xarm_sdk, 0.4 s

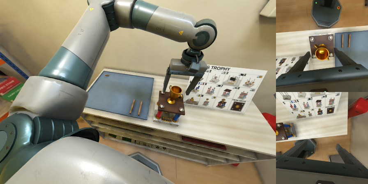R 527 -373 355, 0 0 -100, 0 -100 0, 128. L 498 10 245, 0 0 -100, -32 95 0, 106. Head 28 49. Camera 125 34 601, 58 31 -75, 47 -88 0
right.set_servo_cartesian([527.1, -372.8, 354.9, -179.9, 0.1, 0.0])
right.set_gripper_position(850)
left.set_servo_cartesian([497.5, 10.1, 244.7, -179.9, 0.2, -161.0])
left.set_gripper_position(706)
head.move(27.8, 48.7)

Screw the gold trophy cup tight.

right.set_servo_cartesian([527.1, -372.5, 355.0, -180.0, 0.1, 0.0])
left.set_servo_cartesian([497.9, 10.1, 245.2, -180.0, 0.2, -107.3])
